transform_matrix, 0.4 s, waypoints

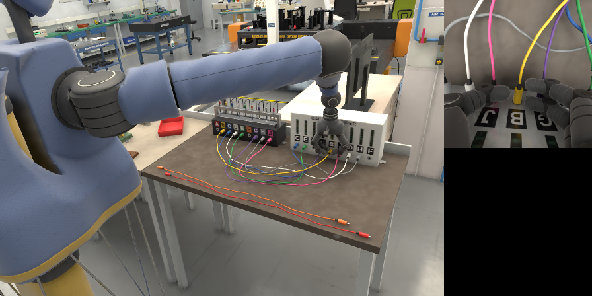R 913 -505 45, 11 1 -99, -5 100 0, 21, tips 0 -23 158, 15 20 160, -15 21 160. Base. Camera -346 -898 779, 70 55 -47, 57 -81 -10
matrix: -0.993 -0.048 0.112 0.913 -0.048 0.999 0.008 -0.505 -0.112 0.002 -0.994 0.045; gripper: 0.021; thumb: 0.000 -0.023 0.158; index: 0.015 0.020 0.160; middle: -0.015 0.021 0.160
base: 0.000 0.000 0.000

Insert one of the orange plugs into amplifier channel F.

matrix: -0.983 0.143 0.113 0.861 0.142 0.990 -0.015 -0.518 -0.114 0.002 -0.993 0.095; index: 0.015 0.021 0.160; middle: -0.015 0.021 0.161
base: 0.000 0.000 -0.001
